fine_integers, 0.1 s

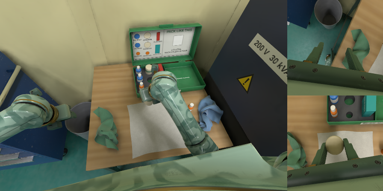R 433 -105 164, 46 8 -88, 16 -99 0, 43. L 392 260 159, 34 6 -94, 15 -99 -1, 60. Base. Head -11 56. Camera 111 -14 660, 55 -11 -83, -20 -98 0
43254,-10543,16352,-29999,-2415,-7455,4280,39248,25953,15895,-30504,-2317,-5499,5990,0,0,0,-1993,9804

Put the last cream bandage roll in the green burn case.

47204,-12321,16012,-30146,-1766,-7486,3838,39245,25965,15921,-30505,-2318,-5493,5990,-8,14,6,-1977,9802
